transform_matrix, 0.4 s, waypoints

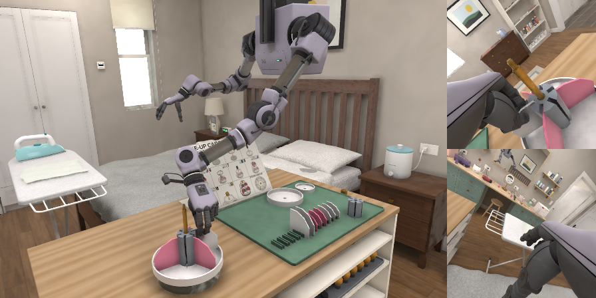R 439 -412 345, 19 1 -98, 98 -7 19, 96, tips 15 -12 123, 26 105 124, 5 106 125, -16 106 122, -40 102 103. L 545 356 129, -1 8 -100, 6 -99 -8, 0, tips 15 -40 124, 21 -53 125, 5 -54 125, -12 -43 56, -28 -39 51. Base. Camera 787 1144 603, -37 -89 -26, -92 39 -4
right matrix: 0.068 0.979 0.190 0.439 0.997 -0.072 0.015 -0.412 0.028 0.188 -0.982 0.345; gripper: 0.096; thumb: 0.015 -0.012 0.123; index: 0.026 0.105 0.124; middle: 0.005 0.106 0.125; ring: -0.016 0.106 0.122; little: -0.040 0.102 0.103
left matrix: 0.998 0.064 -0.006 0.545 0.064 -0.995 0.081 0.356 0.000 -0.081 -0.997 0.129; gripper: 0.000; thumb: 0.015 -0.040 0.124; index: 0.021 -0.053 0.125; middle: 0.005 -0.054 0.125; ring: -0.012 -0.043 0.056; little: -0.028 -0.039 0.051
base: 0.000 0.000 0.000

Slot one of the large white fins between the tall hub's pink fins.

right matrix: 0.066 0.980 0.187 0.439 0.997 -0.070 0.015 -0.412 0.028 0.186 -0.982 0.345
left matrix: 0.998 0.063 -0.003 0.545 0.063 -0.995 0.079 0.356 0.002 -0.079 -0.997 0.121; thumb: 0.017 -0.055 0.118; index: 0.020 -0.044 0.122; middle: 0.005 -0.047 0.122; little: -0.027 -0.039 0.051
